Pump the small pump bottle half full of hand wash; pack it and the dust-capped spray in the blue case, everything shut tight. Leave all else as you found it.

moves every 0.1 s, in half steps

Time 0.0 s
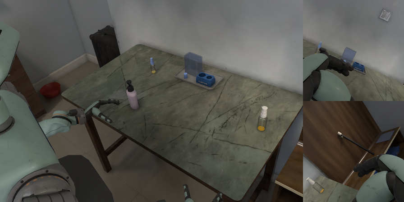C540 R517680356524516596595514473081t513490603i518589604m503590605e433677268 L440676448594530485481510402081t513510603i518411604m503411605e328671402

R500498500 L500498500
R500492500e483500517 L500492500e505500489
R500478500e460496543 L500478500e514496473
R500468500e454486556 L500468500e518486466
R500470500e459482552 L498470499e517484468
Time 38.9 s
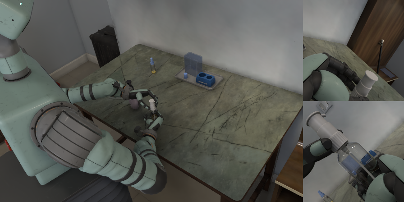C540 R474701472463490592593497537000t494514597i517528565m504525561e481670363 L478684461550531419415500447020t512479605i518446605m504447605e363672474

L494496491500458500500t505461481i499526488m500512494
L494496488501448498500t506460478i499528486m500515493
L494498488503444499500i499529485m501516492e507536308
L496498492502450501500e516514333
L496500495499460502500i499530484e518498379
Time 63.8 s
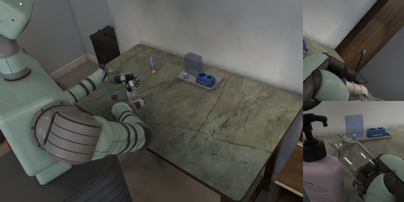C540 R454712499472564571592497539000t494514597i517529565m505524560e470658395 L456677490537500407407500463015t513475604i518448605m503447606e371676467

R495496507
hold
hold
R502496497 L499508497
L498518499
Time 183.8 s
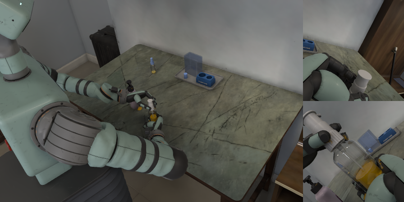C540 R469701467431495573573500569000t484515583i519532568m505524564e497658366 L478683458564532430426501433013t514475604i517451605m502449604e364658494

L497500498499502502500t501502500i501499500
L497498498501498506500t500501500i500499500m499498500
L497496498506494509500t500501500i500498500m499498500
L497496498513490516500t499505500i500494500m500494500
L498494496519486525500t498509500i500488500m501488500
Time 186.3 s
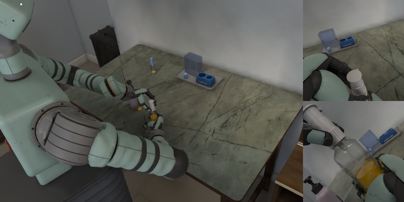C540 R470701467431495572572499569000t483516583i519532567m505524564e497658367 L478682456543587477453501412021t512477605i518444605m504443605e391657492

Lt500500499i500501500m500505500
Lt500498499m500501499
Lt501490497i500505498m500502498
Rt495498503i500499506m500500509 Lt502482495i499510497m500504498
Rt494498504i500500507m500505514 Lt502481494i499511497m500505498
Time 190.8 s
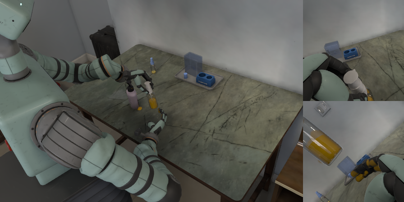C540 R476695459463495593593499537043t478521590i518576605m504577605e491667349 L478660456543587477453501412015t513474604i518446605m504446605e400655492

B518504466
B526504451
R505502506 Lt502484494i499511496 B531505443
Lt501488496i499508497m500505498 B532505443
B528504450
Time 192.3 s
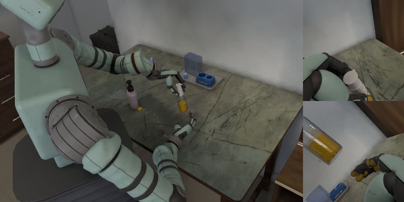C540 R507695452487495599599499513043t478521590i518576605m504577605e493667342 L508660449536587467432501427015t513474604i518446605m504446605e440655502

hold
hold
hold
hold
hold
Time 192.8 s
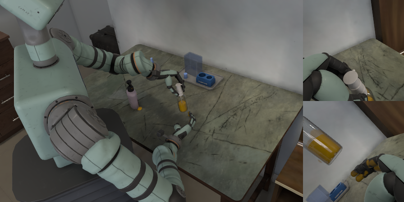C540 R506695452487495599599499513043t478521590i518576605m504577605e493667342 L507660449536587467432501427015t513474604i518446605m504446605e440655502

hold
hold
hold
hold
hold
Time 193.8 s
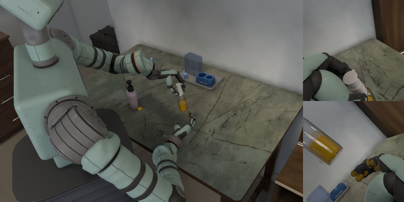C540 R506695452487495599599499513043t478521590i518576605m504577605e493667342 L508660449536587467432501427015t513474604i518446605m504446605e439654504

L526512581508498503500
L529514591508498503500
L531516592508498503500e473464547
L529514591508496503500t501485495i500510497m500506497e477466540
L531514589508496503500t501483495i500511497e480470532
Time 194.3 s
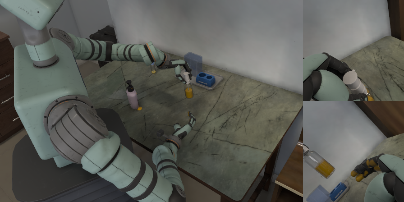C540 R506695452487495599599499513043t478521590i518576605m504577605e493667342 L517666476534591475434504425015t513474604i518446605m504447605e432645517

L532516590508498503500t502481494i499512496m500507497
L531514592508498503500
L529514591508496503500
L531516589508496503500
L531516589509496501500
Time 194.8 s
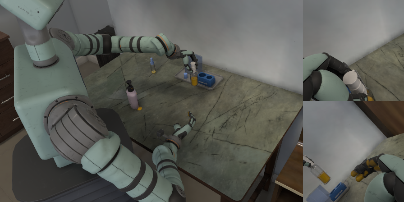C540 R506695452487495599599499513043t478521590i518576605m504577605e493667342 L526671502531593482436506424015t513474604i517446605m503447605e429639522

L532516590509496501500
L532516590508498503500
L531516589508498503500
L531514589508496503500
L532516588508496503500e535482492
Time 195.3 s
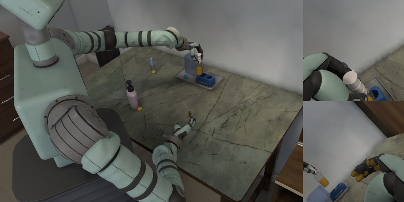C540 R506695452487495599599499513043t478521590i518576605m504577605e493667342 L535676528528595489437510423015t513474604i517446605m503447605e433635522

L529520581508498503500
L520532552506498502500
L508542520
L501528503
L498508496t501485495i500510497m501506498
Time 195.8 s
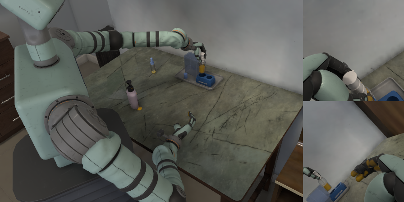C540 R506695452487495599599499513043t478521590i518576605m504577605e493667342 L540685541527596493438511422015t513474604i517446605m503447605e439635519

Lt500488496i500508497m501505498
hold
hold
Lt501487496i500507498
hold
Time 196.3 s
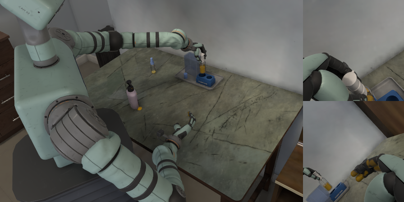C540 R506695452487495599599499513043t478521590i518576605m504577605e493667342 L540685541527596493438512422015t512474604i518447604m504447605e439635519

hold
hold
hold
hold
L498496499
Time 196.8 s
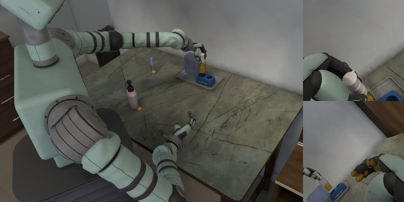C540 R506695452487495599599499513043t478521590i518576605m504577605e493667342 L540685541527596493438512422015t512474604i518446605m504446605e439635519

hold
hold
hold
hold
hold
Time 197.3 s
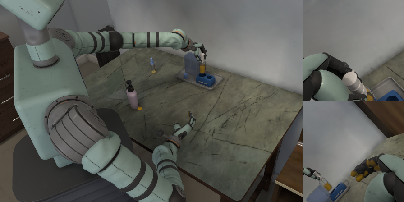C540 R506695452487495599599499513043t478521590i518576605m504577605e493667342 L540685541527596493438512422015t512474604i518446605m504446605e439635519

Lt502487496i499508498
hold
hold
L501508498501498506500
L503520499502498508500
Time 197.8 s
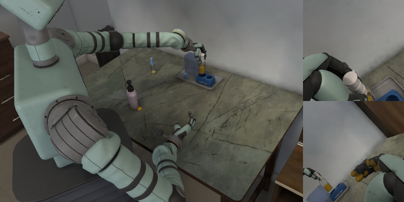C540 R506695452487495599599499513043t478521590i518576605m504577605e493667342 L540687541525596493439511422015t512474604i518446605m504447605e440635518

L501518498501500506500
L499512497501500503500
L499506497
L499502494
L499500494498500499500
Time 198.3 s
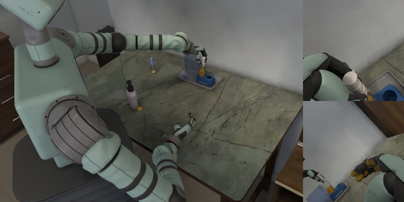C540 R506695452487495599599499513043t478521590i518576605m504577605e493667342 L540691541523597493438509422015t512474604i518446605m504447605e443636516

L498498499494500498500
L497498505487500498500
L496498512482500497500
L494502515482500497500
L494504515483500496500
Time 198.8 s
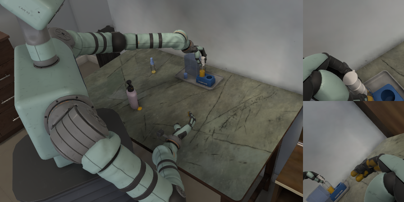C540 R506695452487495599599499513043t478521590i518576605m504577605e493667342 L540692543524595481438500421015t512474604i518446605m504447605e443636516

L495506511488500496500
L497510505494500498500
L496516502t503487496
L497520501
L499518497
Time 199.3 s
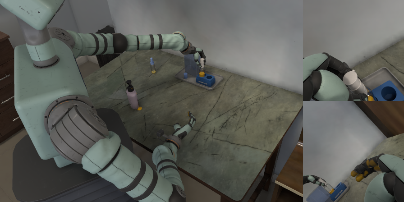C540 R506695452487495599599499513043t478521590i518576605m504577605e493667342 L540697545526593476438497421015t513474604i518446605m504447605e445637514

L499512497
L497504498
hold
Lt500487496
Lm500504499
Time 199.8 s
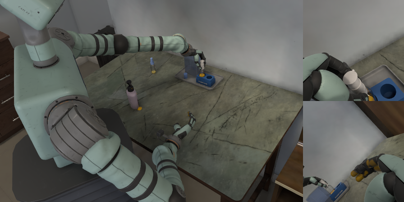C540 R506695452487495599599499513043t478521590i518576605m504577605e493667342 L540699545526593476438497421015t514474604i518446605m504447605e446638513

hold
hold
Lt501486496i499509497m500505498
Lt501484495i499510497
Lt500492498i500505499m500503499
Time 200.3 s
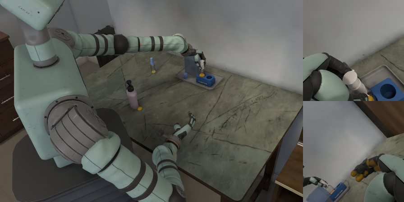C540 R506695452487495599599499513043t478521590i518576605m504577605e493667342 L540699545526594476438497421015t513474604i518446605m503447605e446638513

L499498497500502500500t500501500i501500500m501500500
Li500499500m500499500
L497498498500500500500t500501500i500498500m500498500
L497498498500498500500t500501500i500497500m500497500
Lt500502500i500497500m500497500
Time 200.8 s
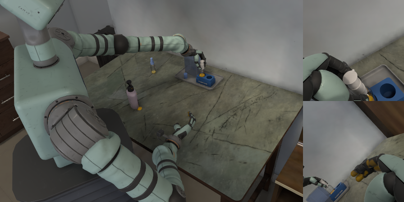C540 R506695452487495599599499513043t478521590i518576605m504577605e493667342 L540699545526593476438497421019t513476605i518444605m503445605e446638513

L499478497t500509500i500492500m500491500
L499444497t500514500i500487500m500487500
R492480497 L481426504500492500500m500488500
R483452496 L451426517501478503500t499508500e444472549
R476428493 L428436530502468504500
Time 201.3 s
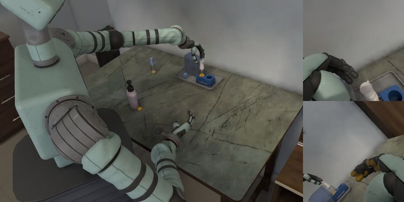C540 R505692452487495599599499513043t478521590i518576605m504577605e493666340 L537688546527594477442496418045t513489605i518432605m503432605e438633521

R471410489 L413448537504462505500i499499500
R471414492 L409454539503458507500t500501500
R477432494 L409456539503456507500
R487458494 L411456541503456507500
R495480497 L411456541503456507500
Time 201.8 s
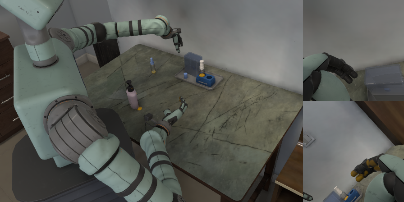C540 R499672450487495599599499513043t478521590i518576605m504577605e494664334 L511674558528596492481497402049t513491605i517430605m503430605e420627530

L409456539501456506500
L409456539500456507500
L411456541502456508500
L412458539500458507500e468460512
L424462532500464507500
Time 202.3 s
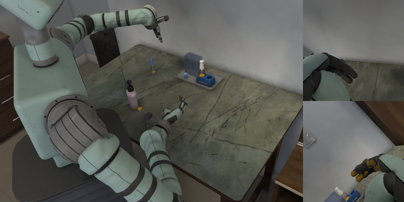C540 R499671450487495599599499513043t478521590i518576605m504577605e494664334 L487663570524597504522498402049t513492605i517430605m503430605e407618534

L444470525501472506500
L466482513499482504500
L485490504
hold
hold
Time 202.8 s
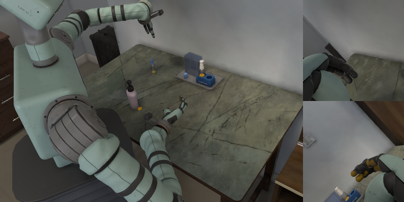C540 R499671450487495599599499513043t478521590i518576605m504577605e494664334 L479659574521598507535499406049t513492605i517430605m503430605e404614535

L499498497
hold
hold
R501498496
hold
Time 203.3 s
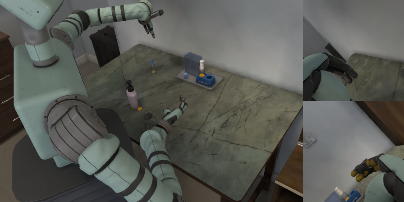C540 R499671450487495599599499513043t478521590i518576605m504577605e494664334 L479659574520598507535499406049t513492605i517430605m503430605e404614535

hold
hold
hold
hold
R499506497e502510501 L499504497e502510501
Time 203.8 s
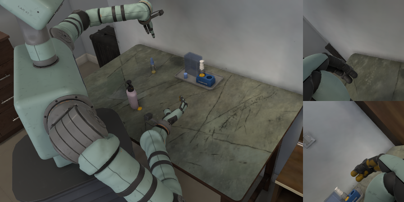C540 R499671450487495599599499513043t478521590i518576605m504577605e494664334 L479659574520598507535499406049t513492605i517430605m503430605e404614535

R499520497e496530499 L499520497e503524502
R498536499e490550498 L499536497e502538504
R498546499e490556498 L501544498e502546504
R499550497499500502500e490556498 L500550500e504548505
R499544497e492554497 L498544499e502542504
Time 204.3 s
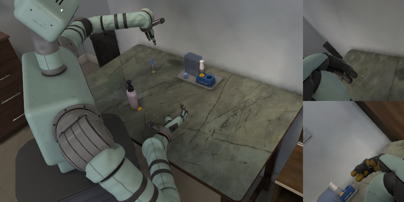C540 R499681450487495599599500513043t478521590i518576605m504577605e491677333 L479669574520598507535499406049t513492605i517430605m503430605e405624536

R499538497e496552499 L498538496500500500500e503538507
R497536498e498550499 L498534496e503536507
R498534499e500550500 L499532497e503534507
R499536497e500550500 L499534497e503534507
R499536497e500550500 L499536497e503534507
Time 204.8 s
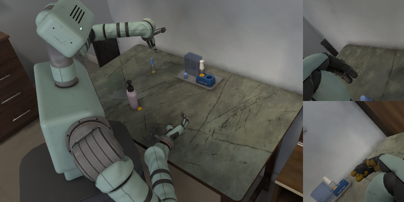C540 R499694450487496599599500513043t478521590i518576605m504577605e490691333 L479682574520598507535499406049t513492605i517430605m503430605e404634537

R499534497e500550500 L498534499e503530507
R498530499e500550500 L497526498e501526506
R498518499503500499500e504548501 L498514496e500518507
Re504528501 L498502496501500498500
R498496496501500498500 L498494496
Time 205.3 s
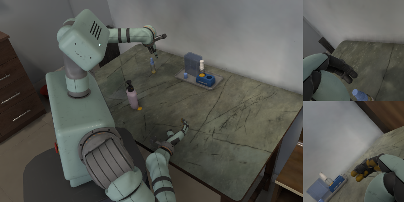C540 R499702450487495599599500513043t478521590i518576605m504577605e491703332 L479689574520598507535499406049t513492605i517430605m503430605e404639539

hold
hold
hold
hold
hold
